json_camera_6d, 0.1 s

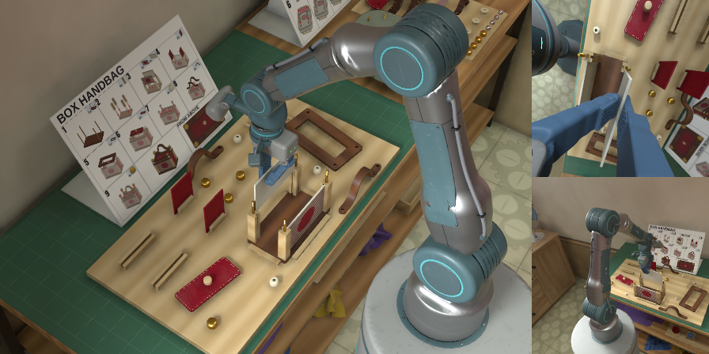R 3 1 1597, 0 64 77, -81 -44 37, 3. Camera 1404, 0 -65 -76
{"arm": {"position": [0.003, 0.001, 1.597], "rotation": [-0.580, 0.624, -0.524, -0.815, -0.444, 0.373], "gripper": 0.003}}

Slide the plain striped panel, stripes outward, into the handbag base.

{"arm": {"position": [0.003, 0.003, 1.601], "rotation": [-0.580, 0.624, -0.524, -0.815, -0.444, 0.373], "gripper": 0.000}}
